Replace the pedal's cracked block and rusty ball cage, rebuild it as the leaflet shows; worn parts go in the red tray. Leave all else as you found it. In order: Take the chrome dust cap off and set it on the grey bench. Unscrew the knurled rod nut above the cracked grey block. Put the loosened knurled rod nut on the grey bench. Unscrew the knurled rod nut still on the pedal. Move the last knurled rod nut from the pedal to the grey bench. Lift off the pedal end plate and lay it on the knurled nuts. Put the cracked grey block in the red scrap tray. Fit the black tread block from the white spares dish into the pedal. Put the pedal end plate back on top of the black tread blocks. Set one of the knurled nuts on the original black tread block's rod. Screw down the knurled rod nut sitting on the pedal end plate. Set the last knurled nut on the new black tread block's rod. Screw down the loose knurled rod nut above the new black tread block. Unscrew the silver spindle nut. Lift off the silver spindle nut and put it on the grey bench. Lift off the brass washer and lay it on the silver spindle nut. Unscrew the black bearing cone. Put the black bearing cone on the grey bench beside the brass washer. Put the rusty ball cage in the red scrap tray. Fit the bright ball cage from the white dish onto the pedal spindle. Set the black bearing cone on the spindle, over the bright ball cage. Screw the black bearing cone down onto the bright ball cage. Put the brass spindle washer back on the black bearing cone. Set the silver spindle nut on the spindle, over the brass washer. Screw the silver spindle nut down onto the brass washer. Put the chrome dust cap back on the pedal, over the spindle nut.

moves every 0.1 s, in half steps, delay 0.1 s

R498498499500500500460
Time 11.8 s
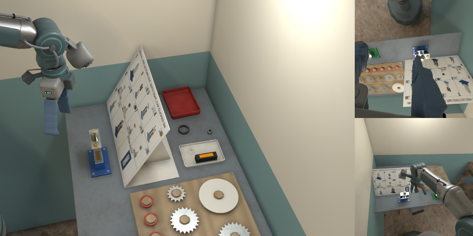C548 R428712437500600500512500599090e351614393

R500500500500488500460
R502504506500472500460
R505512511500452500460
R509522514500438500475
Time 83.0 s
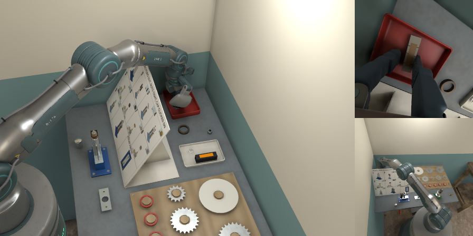C548 R514788526514599508547500412032e450682455

R499448490500500500497
R506450471499502498497
R511462446499506498500
R520474421500508500500
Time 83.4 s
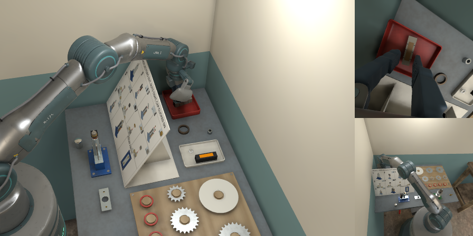C548 R515779523515599508547500412029e449675452

R525480404500510500500
R528488395499510498500
R526492394501510498500
R526496394499510498500
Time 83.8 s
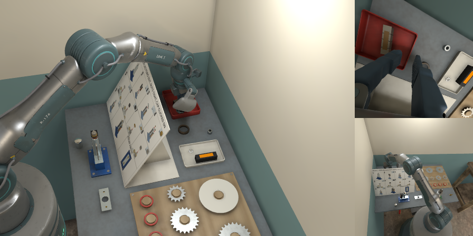C548 R521775503516598507540500408029e452662440

R526496394499510498500
R526500396499510498500
R526502396499510498500
R527506398499510498500
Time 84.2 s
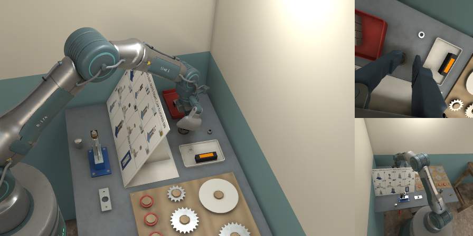C548 R526775484518598507535500406029e454656432

R526508402499510498500
R523510411499510498500
R519512425499508498500
R512516444499506498500
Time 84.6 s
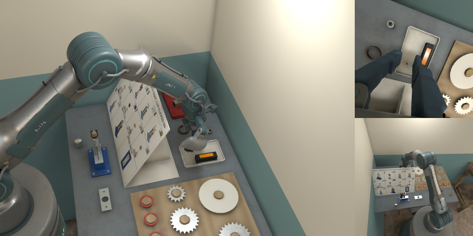C548 R532777464519598506528500404029e457653423

R509518460
R502512479
hold
hold
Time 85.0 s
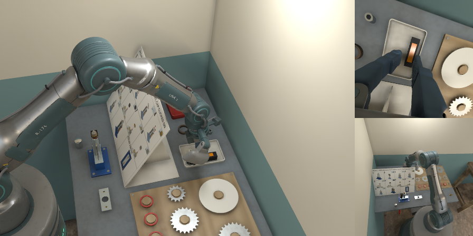C548 R535781456520598505525500403029e460654419

hold
hold
R501506496500502500500
R502514493500504500500
